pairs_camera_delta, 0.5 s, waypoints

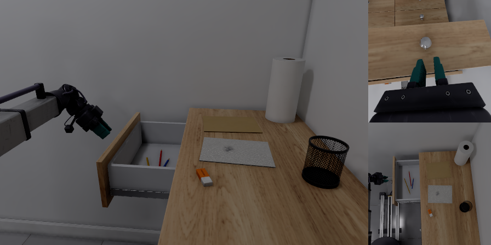R -294 36 939, 64 70 33, -8 -37 93, 20. Base. Camera 511, 1 -93 -37

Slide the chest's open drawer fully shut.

position x=+0 y=+26 z=+10 rotation rx=+0.6 ry=+0.6 rz=-0.8 | base forward=+0 left=+0 turn_left=+0.0
